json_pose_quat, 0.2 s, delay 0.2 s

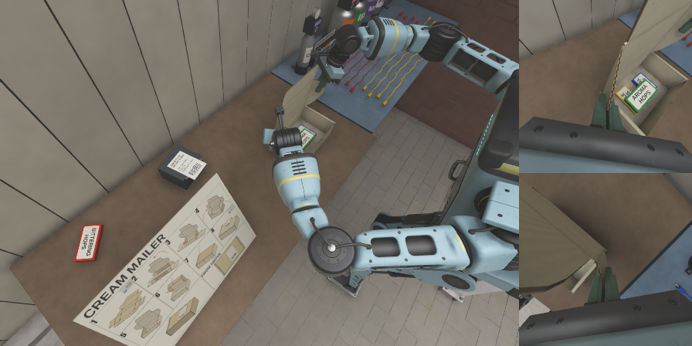R 639 -125 174, 16 15 -98, 80 -60 4, 2. L 630 164 156, 45 -53 -71, -79 -61 -4, 2. Base. Camera 355 690 858, 27 -44 -86, -78 -62 7
{"right": {"position": [0.639, -0.125, 0.174], "rotation": [0.029, -0.887, -0.448, -0.107], "gripper": 0.002}, "left": {"position": [0.630, 0.164, 0.156], "rotation": [0.148, 0.828, -0.414, 0.347], "gripper": 0.002}, "base": [0.000, 0.000, 0.000]}

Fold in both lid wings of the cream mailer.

{"right": {"position": [0.626, -0.111, 0.170], "rotation": [0.014, -0.963, -0.243, -0.113], "gripper": 0.000}, "left": {"position": [0.613, 0.146, 0.153], "rotation": [0.078, 0.899, -0.221, 0.370], "gripper": 0.000}}
